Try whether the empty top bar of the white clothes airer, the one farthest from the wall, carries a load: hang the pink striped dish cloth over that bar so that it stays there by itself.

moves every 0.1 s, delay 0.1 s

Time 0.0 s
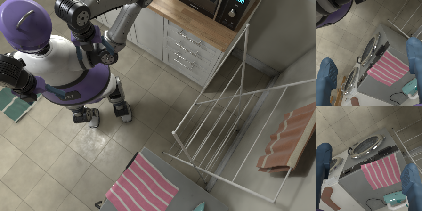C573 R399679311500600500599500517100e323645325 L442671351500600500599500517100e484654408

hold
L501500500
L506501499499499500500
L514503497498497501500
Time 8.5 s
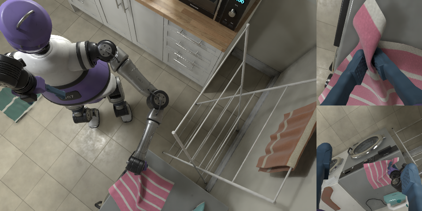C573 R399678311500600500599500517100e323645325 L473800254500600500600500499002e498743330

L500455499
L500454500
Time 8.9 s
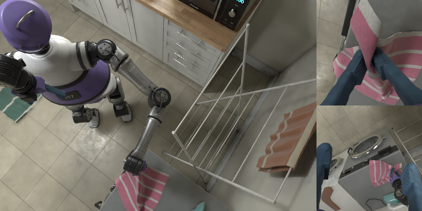C573 R399679311500600500599500517100e323645325 L473780254500600500600500499002e500735329

L500472499
L500484500
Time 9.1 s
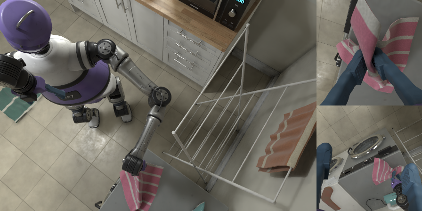C573 R399678311500600500599500517100e323645325 L473775254500600500600500499002e500733328

L500494500
hold
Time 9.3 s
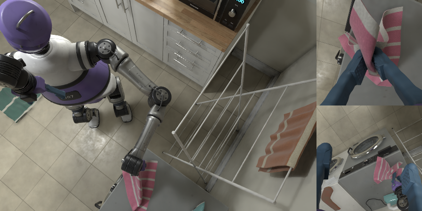C573 R399679311500600500599500517100e323645325 L473772254500600500600500499002e500732328

hold
hold
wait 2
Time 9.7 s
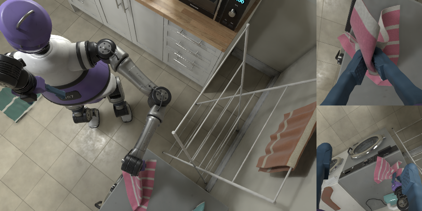C573 R399679311500600500599500517100e323645325 L473772254500600500600500499002e500731328

hold
hold
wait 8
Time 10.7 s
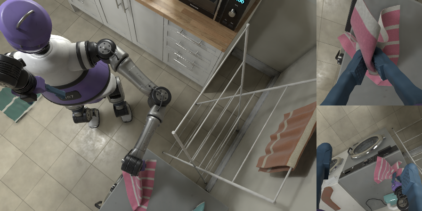C573 R399679311500600500599500517100e323645325 L473772254500600500600500499002e500732328

hold
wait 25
L501490500496496498500
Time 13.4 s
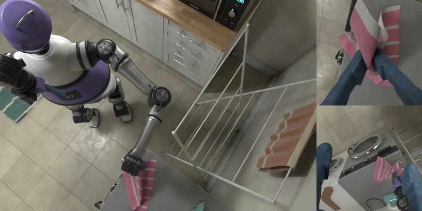C573 R399679311500600500599500517100e323645325 L473772254500600500600500499002e500732328

L502477499493493497500
L503464498492492496500
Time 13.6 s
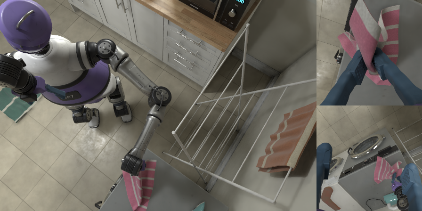C573 R399679311500600500599500517100e323645325 L473770254501600498600499502002e500731328

L504456498492491496500e505477502
L507450497492491496500e505468502
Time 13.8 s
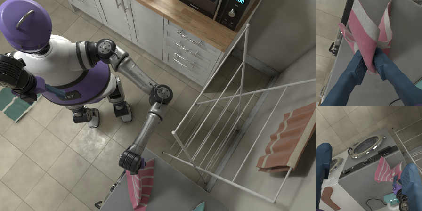C573 R399679311500600500599500517100e323645325 L474760253505599490599496510002e502725329

L509447497492491495500e503468503
L512447497491490495500e502469503
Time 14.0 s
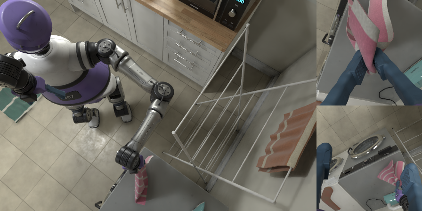C573 R399679311500600500599500517100e323645325 L475748252510598484598493517002e503718330

L515448496491490495500e502468506
L518448496491490495500e500470505
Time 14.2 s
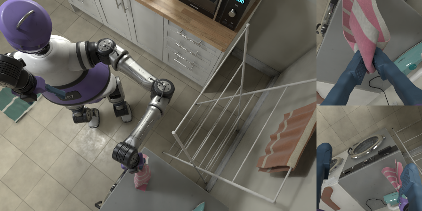C573 R399678311500600500599500517100e323644325 L478736252515596478596491526002e503710331

L520449496490490495500e499473505
L522450496490490495500e499471508
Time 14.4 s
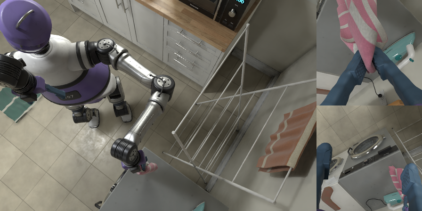C573 R399679311500600500599500517100e323645325 L483725251520594473594490534002e503704332

L525452496490490495500
L528453497490490495500
